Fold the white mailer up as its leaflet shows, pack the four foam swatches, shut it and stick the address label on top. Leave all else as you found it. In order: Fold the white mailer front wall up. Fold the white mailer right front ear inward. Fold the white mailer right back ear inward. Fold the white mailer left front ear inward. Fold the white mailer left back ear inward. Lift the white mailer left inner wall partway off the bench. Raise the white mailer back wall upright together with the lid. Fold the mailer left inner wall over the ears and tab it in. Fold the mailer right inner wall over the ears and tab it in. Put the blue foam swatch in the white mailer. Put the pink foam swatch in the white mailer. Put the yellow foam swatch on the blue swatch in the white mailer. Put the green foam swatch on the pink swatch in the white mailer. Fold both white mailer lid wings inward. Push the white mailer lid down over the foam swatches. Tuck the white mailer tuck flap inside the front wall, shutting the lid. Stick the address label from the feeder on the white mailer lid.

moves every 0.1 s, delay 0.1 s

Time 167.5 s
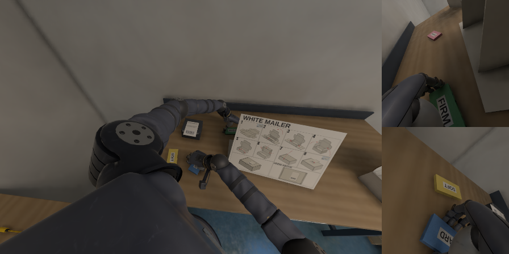C548 R506664325506598516417496555058t514510624i521582625m504583625r487579621l473581609e566608239 L571664386505599486400505498096t515515622i521393624m504392624r487393622l472398604e485587353 E554549

Rt501506500 Lt500494502
Ri500498500m500498500
R500500500t501506500 L500499500r500502501
R500491500r500497500l499497500 L499491500i500499499
R500480500i500498500m500498500 L495482500
R500474500i500497500r500497500l500497500 L482473500t500494502i500499500m500502501r500501500l500501501e470480512
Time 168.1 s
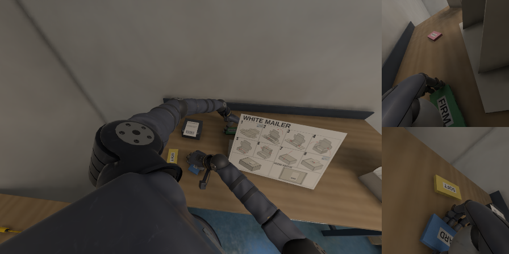C548 R506661325506598516417496555053t515513624i521581625m504581625r487578622l473579609e568607239 L571662386505599486400505498096t515513623i521396625m504393624r487394622l472398604e482585354 E554549

R500474499t500504500 L469469499i500499499r500499500e458475513
R499474499i500497500 L461467499t500495501i500501500m500504501r500499500l500503502
R499476500 L462471498t500497500i500503501m500504500r500502500
R500486500 L477482499t500496500i500508501m500505500r500504500l500504502
Rt500504500i500497500m500498500r500499500l500499500 Lt499497500m500505500l500503501
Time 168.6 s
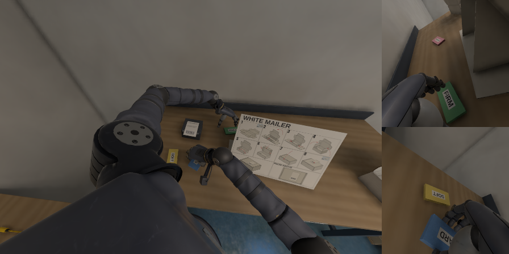C548 R506648325506598517417495555051t515514624i521580626m504581625r487576622l473577609e571603241 L554647386505599487400505498092t516505625i521398625m504398625r487396622l472401605e462574359 E554549

R501500500 Lt499496500i500504500m500505500r500503499l500503501
R501500500 L501500500500500500500t500496500i500503500m500505500r500504499l500505502
R500499500t499505499m500498499r500499500l500499500 L500499500i500504500m500505500r500504500l500506502
R500499500 L500499500t500497500m500505500r500506500l500506501
Lt500497500i500503500m500505500r500506500l500503500
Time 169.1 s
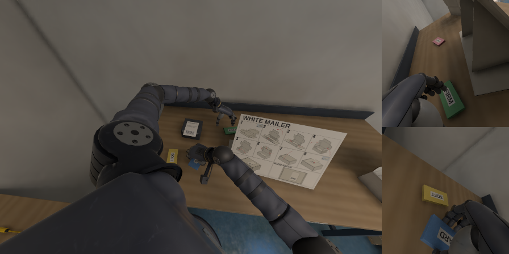C548 R506648325506598516417495555049t514515624i521579626m504580625r487575622l473576609e571603241 L554646386505599486400505498078t515499625i521407626m504406625r488402622l473413610e461574359 E554549

Rt500504500i500497500m500498500r500499500 Lt500497500i500504500m500505500r500505500l499500499
R501500500t500503500 L501500500t500497500m500505500r500505500l499498499
Lt500497500i500504500m500505500r500505500l499497498
Rt500502500i500499500m500499500 Lt500497500i500504500m500505500r500505500l499496498
Lt500497500m500505500r500505500l499492498
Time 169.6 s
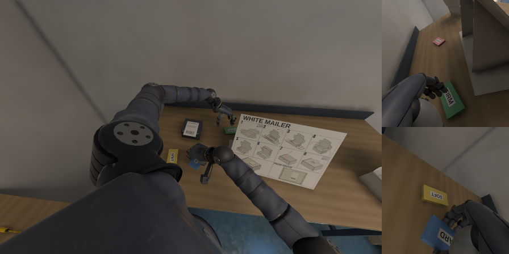C548 R507648325505598516417495555048t514515624i521578626m504579625r487574622l473576609e571603241 L554646386505599486400505498067t515495625i521413626m504413625r488411621l474418611e462574359 E554549

Lt500497500i500504500m500505500r500505500
Rt500501500 Lt500497500i500504500m500505500r500505500
Lt500496500i500504500m500505500r500505500
Lt500496500i500504500m500505500r500505500
Lt500496500i500505500m500505500r500505500
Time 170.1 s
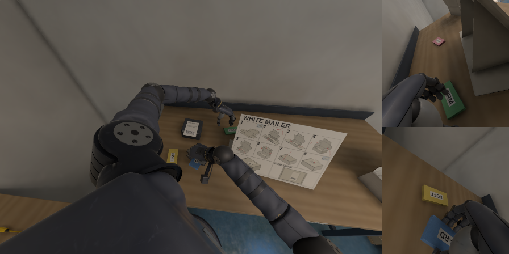C548 R507648325506598516417495555049t514515624i521578626m504579625r487574622l473576609e571603241 L554646386505599486400505498055t515490625i521419626m504421625r488419621l473410609e462574359 E554549

Ri500500499 Lt500496500i500505500m500505500r500505500
Lt500496500i500505500m500505500r500505500
Lt500496500i500506500m500505500r500505500
Rt501501500i500499500 Lt500496500i500506500m500505500r500505500
Rt501502500r500499500 Lt500496500i500506500m500505500r500505500
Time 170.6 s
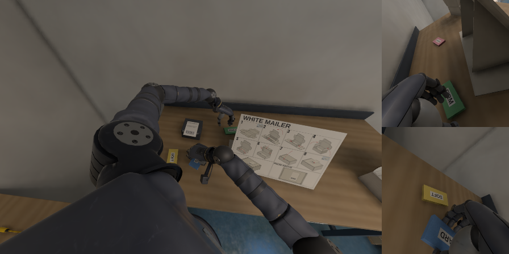C548 R507648325505598516417495555049t514515624i521578625m504579625r487574622l473576609e571603241 L554646386505599486400505498041t515484625i520427626m504429625r488427621l473410609e462574359 E554549

Lt500495500i501506500m500505500r500505500
Rt500502500l500499500 Lt500495500i501506500m500505500r500505500
Lt500495500i500506500m500505500r500505500
Lt500495500i500506500m500505500r500505500
Lt499495500i500506500m500505500r500505500
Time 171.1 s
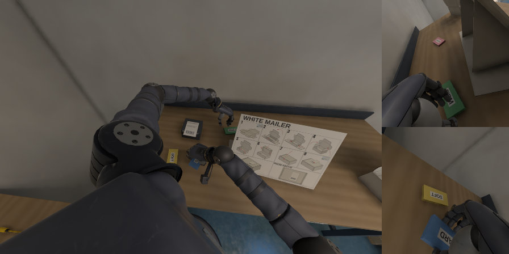C548 R507648325505598516417495555049t515515624i521578625m504579625r487573622l473575609e571603241 L554646386505599486400505498027t516478625i521435626m504436625r488434621l473410609e462574359 E554549

Lt499494500i500507500m500505500r500505500
Lt500494500i500507500m500505500r500505500
Lt500494500i500507500m500505500r500505500
Lt500495500i500506500m500505500r500505500
Lt500494499m500505499r500505500
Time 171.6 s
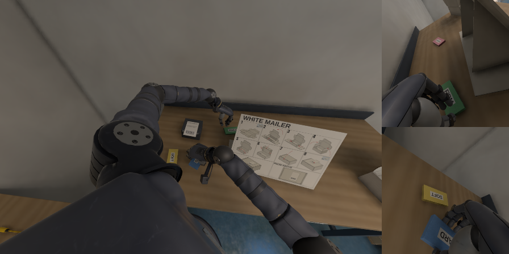C548 R507648325505598516417495555049t515515624i521578625m504579625r487573622l473575609e571603241 L554646386505599486400505498010t515470625i521445626m504444626r488441622l473410609e462574359 E554549

Lt500505499i500487499m500489499r500489501l500519501
Lt500515500i500479500m500482500r499483501l502515500
Lt500523500i500469500m500472500r500473500l500499499
Rt500501500 Lt500526500i500471499m500472500r500473499l499481497
Lt500525500i500472499m500472500r501477500l499477495
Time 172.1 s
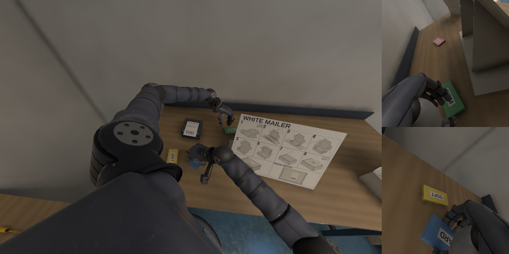C548 R507648325505598516417495555049t515515624i521578625m504579625r487573622l473575609e571603241 L554646386505599486400505498045t515484625i521422626m504424625r487422623l473419610e462574359 E554549

Lt500522499i500478498m500473499r500474498l499479491
Lt500526493i500477493m500478496r500480496l500482489
Lt500517493m500485495r500486496
Lt500511495m500491496r500490496
Lt500503498r500494497l499494496
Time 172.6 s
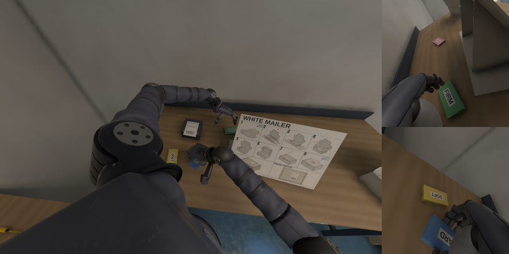C548 R507648325505598516417495555049t515515624i521578625m504579625r487573622l473575609e571603241 L554646386505599486400505498096t515519619i521387620m504388621r488389619l473392600e462574359 E554549

Ll499495496
Ll499497497
hold
Ll499497498
hold
Ll500497498
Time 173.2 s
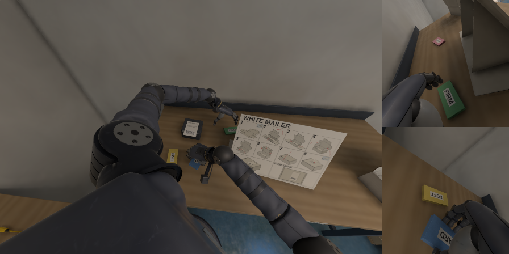C548 R507648325505598516417495555049t515514624i521578625m504579625r487573622l473575609e571603241 L554646386505599486400505498096t515521618i521386619m504385620r488384616l472389597e462574359 E554549

hold
L501500499
hold
hold
hold
L519513501502498501500t500502499i500498499m500498499r500499499l500499499
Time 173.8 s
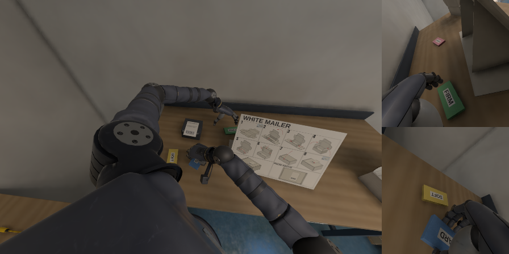C548 R507648325505598516417495555049t515514624i521578625m504579625r487573622l473575609e571603241 L554646385505599486400505498096t515521618i521386619m504385620r488384616l472387596e462574359 E554549

L537525502504496503500
L541528501504496503500
L532524501504496502500t500499500m500501500
L519521500t500499500m500501500r500500501l500501501
L508518500
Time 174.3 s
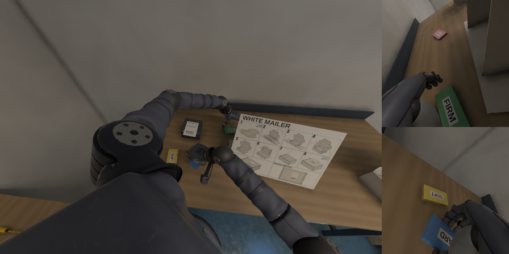C548 R506648325505598516417495555049t515514624i521578625m504579625r487573622l473575609e571603241 L570659386502600492400501492096t515521617i521384618m504384619r488383615l472386595e480582356 E554549

L502517501
L501516501
L501511500t501501500
hold
Lt500501500
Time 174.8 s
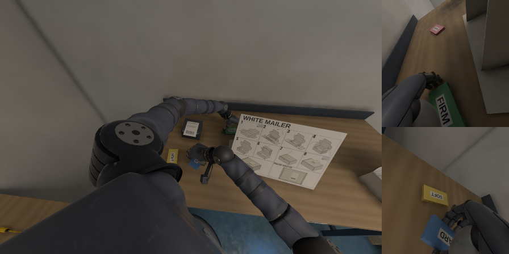C548 R506648325505598516417495555049t515514624i521578625m504579625r487573622l473575609e571603241 L571666386502600492400502492096t516522617i521384618m504384619r488383616l472387596e483586354 E554549

Lt499497502i500503502m500503502r500506503l500504503
Lt499495503i500504503m500504503l500505503
Li500504503m500504503r500506503l500504503
Li500505503m500505503r500505503l500505503
L500500499t500496503i500506504m500505503r500504502l500505503
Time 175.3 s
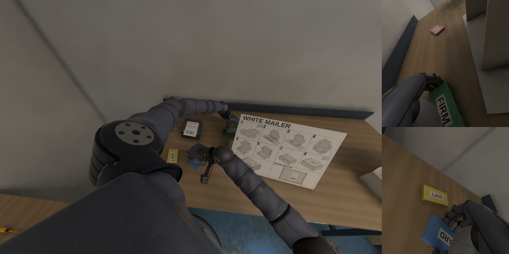C548 R506648325505598516417495555049t515514624i521578625m504579625r487573622l473575609e571603241 L571665387503600493400502492096t515517620i521389621m504387622r488390620l472393600e484586354 E554549

Lt500496502i500506503m500506503r500505501l500504503
Lt500495502i500505502m500507502r500505501
Lt500499500i499500500m500507502r500499500
Lm500507501l500502501
Li500499500l500503502
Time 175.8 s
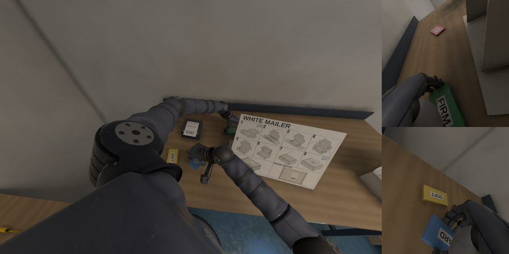C548 R507648325505598517417495555049t515514624i521578625m504579625r487573622l473575609e571603241 L571665387503600493400503492096t515516621i521392623m504391624r488392621l472397603e483586354 E554549

Lm500506501l500502501
hold
Lm500504501
Lt500498501i500502501m500499500
Lt500494502i500505502m500501500r500501500
hold
L499501500m500502501
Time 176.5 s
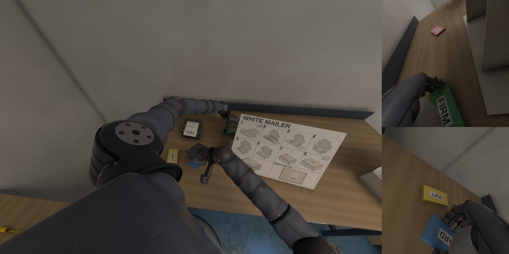C548 R507648325506598517417495555049t515514624i521578625m504579625r487573622l473575609e571603241 L571665387503600493400503492096t515515622i521392623m504392624r488393621l472399604e483586354 E554549

L499496500m500503501
L499491500r500499500
L498486499m500501500r500502501e493488506
L495485499i500504501r500499500
L490484498r500501500
